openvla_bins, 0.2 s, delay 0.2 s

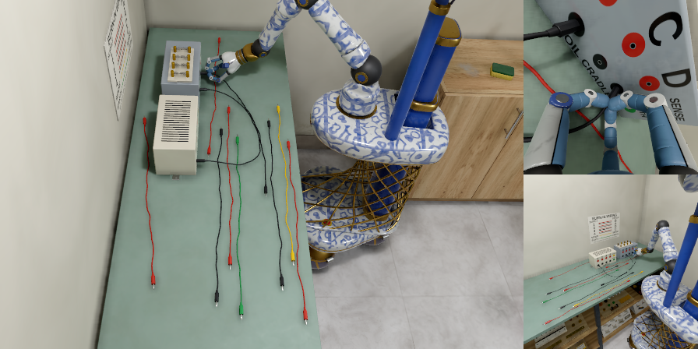R -224 -417 2119, -89 33 33, -27 -94 22, 1, tips 0 -11 133, 4 2 129, -9 5 133. Base. Camera 1397, 7 -65 -76

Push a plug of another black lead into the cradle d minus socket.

131 128 128 128 128 128 0 128 127 129 130 129 130 127 129 130 128 128 128
